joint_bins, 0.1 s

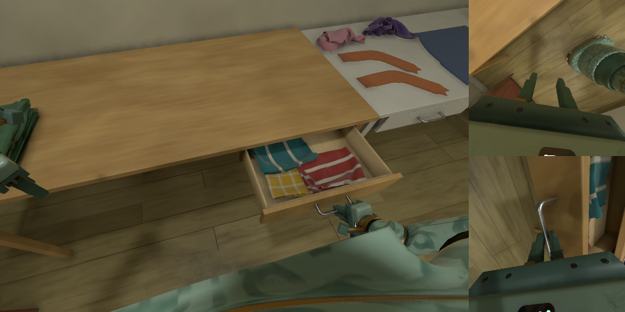R joints 12 75 -85 105 -36 -46 50, 256 -414 724, 64 0 -77, 77 1 64, 12. L joints 80 69 -81 112 116 -106 31, 418 351 992, 0 1 -100, -71 -71 0, 39. Torso joints 370. Base. Head -15 56. Camera 123 -18 1395, 54 -14 -83, -26 -97 0

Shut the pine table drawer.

134 127 127 126 133 132 123 0 128 128 128 128 128 128 128 91 128 128 128 128 128 128
